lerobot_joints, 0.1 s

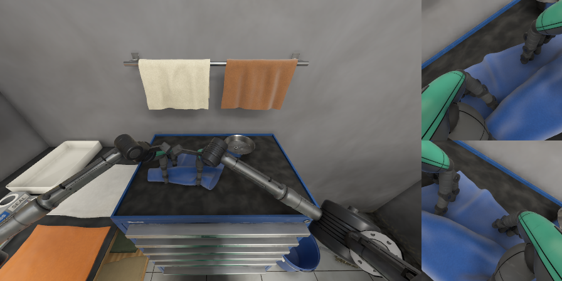R joints 45 18 -58 102 22 -81 64, 481 48 129, -3 21 -98, 100 4 -3, 96, tips 15 -12 123, 21 106 124, 5 107 125, -13 107 121, -28 104 102. L joints 34 49 -39 111 50 -66 37, 488 158 129, -9 -21 -97, -98 18 5, 77, tips 15 13 123, 21 -54 125, 5 -105 125, -12 -105 122, -28 -104 102. Torso joints 360. Base. Head 0 36. Camera 100 0 579, 79 0 -61, 0 -100 0
{"right_j1.pos": 45.0, "right_j2.pos": 18.0, "right_j3.pos": -58.0, "right_j4.pos": 102.2, "right_j5.pos": 21.7, "right_j6.pos": -81.4, "right_j7.pos": 63.5, "right_grip.pos": 100, "right_thumb_x.pos": 15.2, "right_thumb_y.pos": -12.5, "right_thumb_z.pos": 122.8, "right_index_x.pos": 20.8, "right_index_y.pos": 106.0, "right_index_z.pos": 124.1, "right_middle_x.pos": 4.6, "right_middle_y.pos": 106.5, "right_middle_z.pos": 125.2, "right_ring_x.pos": -12.7, "right_ring_y.pos": 107.1, "right_ring_z.pos": 121.1, "right_little_x.pos": -27.9, "right_little_y.pos": 104.4, "right_little_z.pos": 102.1, "left_j1.pos": 33.9, "left_j2.pos": 49.4, "left_j3.pos": -39.5, "left_j4.pos": 110.7, "left_j5.pos": 49.5, "left_j6.pos": -66.2, "left_j7.pos": 37.2, "left_grip.pos": 80, "left_thumb_x.pos": 14.9, "left_thumb_y.pos": 12.6, "left_thumb_z.pos": 122.8, "left_index_x.pos": 20.9, "left_index_y.pos": -54.1, "left_index_z.pos": 125.1, "left_middle_x.pos": 4.6, "left_middle_y.pos": -104.6, "left_middle_z.pos": 125.4, "left_ring_x.pos": -12.4, "left_ring_y.pos": -105.4, "left_ring_z.pos": 121.6, "left_little_x.pos": -27.7, "left_little_y.pos": -104.1, "left_little_z.pos": 102.2, "t1.pos": 359.6, "forward.pos": 0.0, "left.pos": 0.0, "turn_left.pos": 0.0, "pan.pos": -0.1, "tilt.pos": 36.1}

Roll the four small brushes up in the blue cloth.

{"right_j1.pos": 44.9, "right_j2.pos": 18.3, "right_j3.pos": -57.9, "right_j4.pos": 103.5, "right_j5.pos": 20.8, "right_j6.pos": -81.3, "right_j7.pos": 64.0, "right_grip.pos": 100, "right_thumb_x.pos": 15.2, "right_thumb_y.pos": -12.1, "right_thumb_z.pos": 122.9, "right_index_x.pos": 20.7, "right_index_y.pos": 105.4, "right_index_z.pos": 123.8, "right_middle_x.pos": 4.7, "right_middle_y.pos": 106.8, "right_middle_z.pos": 125.2, "right_ring_x.pos": -12.7, "right_ring_y.pos": 107.2, "right_ring_z.pos": 121.0, "right_little_x.pos": -27.7, "right_little_y.pos": 104.7, "right_little_z.pos": 101.7, "left_j1.pos": 34.1, "left_j2.pos": 49.2, "left_j3.pos": -39.7, "left_j4.pos": 110.1, "left_j5.pos": 50.0, "left_j6.pos": -66.5, "left_j7.pos": 37.0, "left_grip.pos": 79, "left_thumb_x.pos": 14.7, "left_thumb_y.pos": 12.3, "left_thumb_z.pos": 123.1, "left_index_x.pos": 21.0, "left_index_y.pos": -53.8, "left_index_z.pos": 125.0, "left_middle_x.pos": 4.7, "left_middle_y.pos": -103.2, "left_middle_z.pos": 125.4, "left_ring_x.pos": -12.8, "left_ring_y.pos": -105.7, "left_ring_z.pos": 121.8, "left_little_x.pos": -27.6, "left_little_y.pos": -104.5, "left_little_z.pos": 102.7, "t1.pos": 359.4, "forward.pos": -0.1, "left.pos": 0.0, "turn_left.pos": 0.0, "pan.pos": -0.2, "tilt.pos": 36.0}
